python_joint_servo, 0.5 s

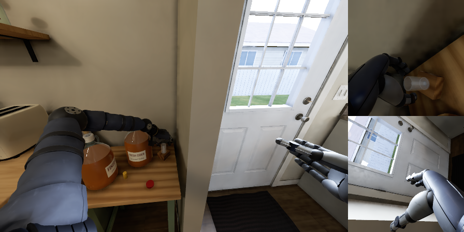R joints 51 21 -25 142 25 -95 139, 490 -59 1131, 53 85 1, 80 -49 -33, 96, tips 15 -12 123, 21 106 124, 4 106 125, -13 107 122, -28 104 102. L joints -55 117 29 86 118 -23 -44, 602 459 824, 22 27 -94, -77 64 1, 50, tips 16 -14 124, 24 -80 126, 6 -79 126, -10 -40 66, -21 -39 60. Torso joints 570. Base. Camera 126 52 1315, 75 51 -42, 56 -83 0
right.servo_j([0.887, 0.363, -0.432, 2.470, 0.430, -1.661, 2.417])
right.gripper.move(0.096)
right.move_thumb(0.015, -0.012, 0.123)
right.move_index(0.021, 0.106, 0.124)
right.move_middle(0.004, 0.106, 0.125)
right.move_ring(-0.013, 0.107, 0.122)
right.move_little(-0.028, 0.104, 0.102)
left.servo_j([-0.967, 2.041, 0.512, 1.498, 2.058, -0.393, -0.765])
left.gripper.move(0.050)
left.move_thumb(0.016, -0.014, 0.124)
left.move_index(0.024, -0.080, 0.126)
left.move_middle(0.006, -0.079, 0.126)
left.move_ring(-0.010, -0.040, 0.066)
left.move_little(-0.021, -0.039, 0.060)
torso.move(0.570)
base.move(0.000, 0.000, 0.000)

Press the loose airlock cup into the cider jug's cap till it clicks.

left.servo_j([-1.066, 2.044, 0.557, 1.463, 2.086, -0.348, -0.813])
left.move_ring(-0.010, -0.041, 0.066)
left.move_little(-0.021, -0.039, 0.059)
